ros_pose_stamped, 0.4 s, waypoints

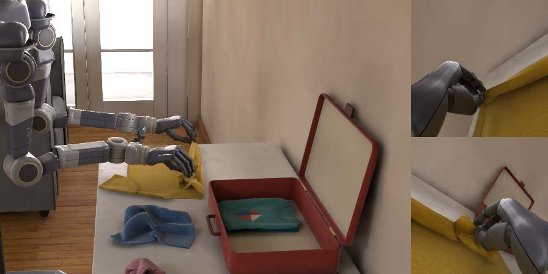R 569 -101 36, 69 -15 -71, 69 -16 71, 0, tips 18 50 120, 26 58 125, 4 53 124, -12 51 122, -27 53 109. L 600 190 31, 70 2 -71, -71 -2 -70, 0, tips 15 -47 121, 21 -59 126, 4 -55 124, -13 -50 121, -27 -52 109. Base. Camera 420 -1970 858, 10 93 -35, 99 -10 2
right_pose: {position: {x: 0.5694, y: -0.1012, z: 0.0362}, orientation: {x: 0.721, y: 0.578, z: 0.241, w: 0.297}}
right_gripper: {position: 0.0000}
right_thumb: {thumb_x: 0.0176, thumb_y: 0.0500, thumb_z: 0.1200}
right_index: {index_x: 0.0255, index_y: 0.0577, index_z: 0.1253}
right_middle: {middle_x: 0.0036, middle_y: 0.0535, middle_z: 0.1241}
right_ring: {ring_x: -0.0124, ring_y: 0.0507, ring_z: 0.1219}
right_little: {little_x: -0.0272, little_y: 0.0528, little_z: 0.1093}
left_pose: {position: {x: 0.5997, y: 0.1895, z: 0.0314}, orientation: {x: -0.663, y: 0.645, z: -0.262, w: 0.274}}
left_gripper: {position: 0.0000}
left_thumb: {thumb_x: 0.0154, thumb_y: -0.0473, thumb_z: 0.1208}
left_index: {index_x: 0.0205, index_y: -0.0586, index_z: 0.1260}
left_middle: {middle_x: 0.0037, middle_y: -0.0546, middle_z: 0.1242}
left_ring: {ring_x: -0.0126, ring_y: -0.0500, ring_z: 0.1214}
left_little: {little_x: -0.0272, little_y: -0.0518, little_z: 0.1094}
base: {forward: 0.0000, left: 0.0000, turn_left: 0.000}

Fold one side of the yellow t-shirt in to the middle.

right_pose: {position: {x: 0.5813, y: -0.1003, z: 0.0532}, orientation: {x: 0.715, y: 0.598, z: 0.232, w: 0.277}}
right_thumb: {thumb_x: 0.0195, thumb_y: 0.0725, thumb_z: 0.1065}
right_index: {index_x: 0.0198, index_y: 0.0383, index_z: 0.1163}
right_middle: {middle_x: 0.0045, middle_y: 0.0461, middle_z: 0.1201}
right_ring: {ring_x: -0.0124, ring_y: 0.0506, ring_z: 0.1219}
right_little: {little_x: -0.0275, little_y: 0.0532, little_z: 0.1093}
left_pose: {position: {x: 0.5998, y: 0.1896, z: 0.0313}, orientation: {x: -0.663, y: 0.645, z: -0.262, w: 0.274}}
left_thumb: {thumb_x: 0.0197, thumb_y: -0.0722, thumb_z: 0.1066}
left_index: {index_x: 0.0197, index_y: -0.0354, index_z: 0.1156}
left_middle: {middle_x: 0.0050, middle_y: -0.0468, middle_z: 0.1199}
left_ring: {ring_x: -0.0126, ring_y: -0.0499, ring_z: 0.1214}
left_little: {little_x: -0.0271, little_y: -0.0518, little_z: 0.1094}
base: {forward: 0.0000, left: 0.0002, turn_left: 0.000}
